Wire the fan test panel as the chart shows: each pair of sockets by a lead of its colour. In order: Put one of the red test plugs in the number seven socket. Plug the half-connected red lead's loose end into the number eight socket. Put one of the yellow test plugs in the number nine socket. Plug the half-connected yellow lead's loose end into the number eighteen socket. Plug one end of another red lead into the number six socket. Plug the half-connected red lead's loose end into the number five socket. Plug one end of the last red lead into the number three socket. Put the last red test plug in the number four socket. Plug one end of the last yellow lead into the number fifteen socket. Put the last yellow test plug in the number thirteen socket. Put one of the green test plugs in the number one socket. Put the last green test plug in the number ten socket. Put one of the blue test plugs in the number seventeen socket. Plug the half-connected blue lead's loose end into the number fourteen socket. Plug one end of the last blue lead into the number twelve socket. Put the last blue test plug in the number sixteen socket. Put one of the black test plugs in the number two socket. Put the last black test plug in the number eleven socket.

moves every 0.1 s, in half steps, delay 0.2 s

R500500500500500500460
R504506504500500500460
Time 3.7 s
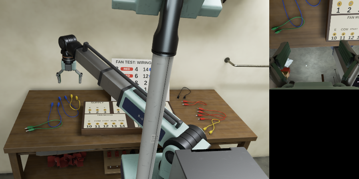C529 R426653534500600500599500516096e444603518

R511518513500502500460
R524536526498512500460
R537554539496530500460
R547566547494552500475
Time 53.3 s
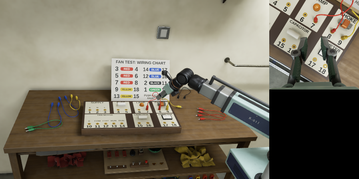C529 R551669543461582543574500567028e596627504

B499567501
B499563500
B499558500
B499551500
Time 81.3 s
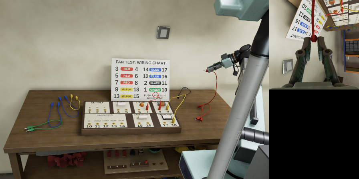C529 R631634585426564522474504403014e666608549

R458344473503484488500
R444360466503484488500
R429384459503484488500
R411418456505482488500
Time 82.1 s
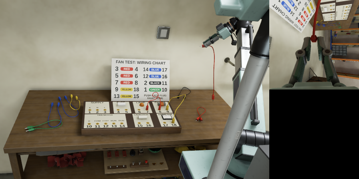C529 R610594574433573513492510401014e648567547

R337500451507472486500
R331502448507470484500
R333504447509466485500
R339506445511462485500
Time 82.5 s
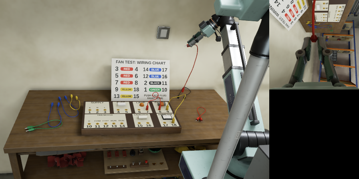C529 R585593566438579506507514401014e624563543

R347508443511460487500
R357512446513456487500
R363516447513452487500
R365518449515450487500
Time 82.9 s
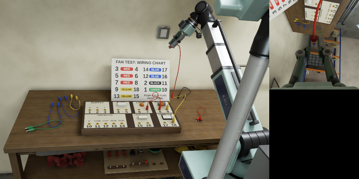C529 R559594557445584499529518406014e598561539

R361522448517446487500
R353524446517444487500
R344526443519442489500
R334526439519442491500
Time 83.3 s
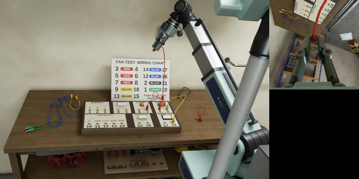C529 R539597550453588492553521418014e575561536

R328526434519442493500
R330526428518444495500
R339528427516444497500
R357530428516446499500
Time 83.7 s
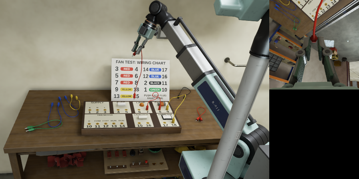C529 R509602539463592487580525446014e547563531

R374538431514448501500
R400558441514452501500
R423582453512454501500
R454612469510460501500
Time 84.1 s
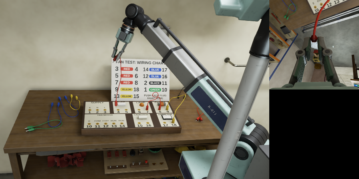C529 R485608527468594485593528475014e522566522

R479636485508464501500
R508650503510468501500
R527654514516470499500
R544648527528472496500
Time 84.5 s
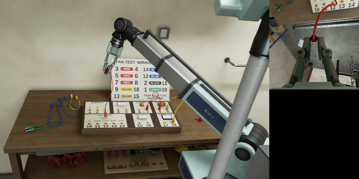C529 R477626522471594483596529498014e512579518

R558638536541476493500
R569626545551480489500
R577616553557484490500
R586602562559486492500
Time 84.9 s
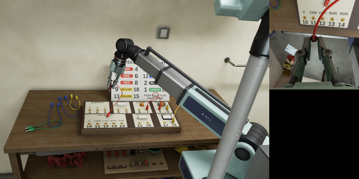C529 R484651526475597494595525518014e516600516

R594590569561490494500
R601578575561492494500
R607570579560496496500
R611568582554498498500
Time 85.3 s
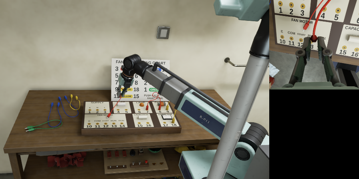C529 R498668537479595524594513531014e527617508

R613572582546500499500
R605580573532500500500
R592586560520498501500
R569576543
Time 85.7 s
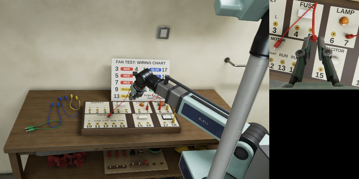C529 R516680550480584550594502535014e544632504

R546558525
R523534512
R510516505
hold
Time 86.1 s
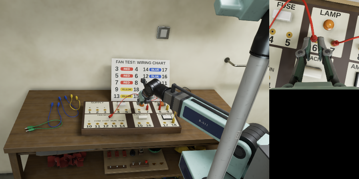C529 R527692557478581555593500536014e556645507

hold
hold
R500510500
R500520502
R500526502
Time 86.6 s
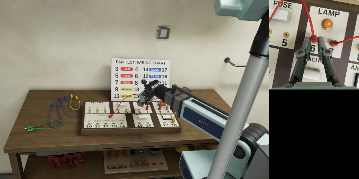C529 R528693557479581555593500536014e557646507

R500526502
R500522500
R500518500
R500514500
